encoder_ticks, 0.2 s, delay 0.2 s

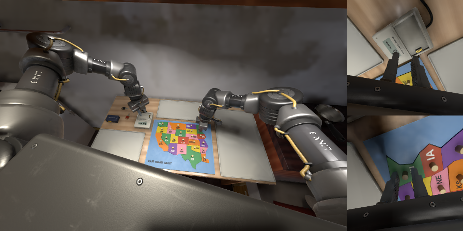R joints 77 2 -115 72 -62 -5 67, 516 -57 33, 1 0 -100, -100 -8 -1, 24. L joints 92 42 -124 103 -58 -5 26, 480 330 114, 0 0 -100, 83 -55 0, 24. Torso joints 804. Base. Camera 118 19 728, 53 15 -83, 27 -96 0
2924,2071,735,2868,1346,1989,2812,24,3098,2525,640,3223,1386,1990,2341,24,804,0,0,2048

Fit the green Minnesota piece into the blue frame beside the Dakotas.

3015,2110,774,3011,1282,2010,2900,24,3096,2524,640,3221,1387,1988,2341,24,806,0,0,2048
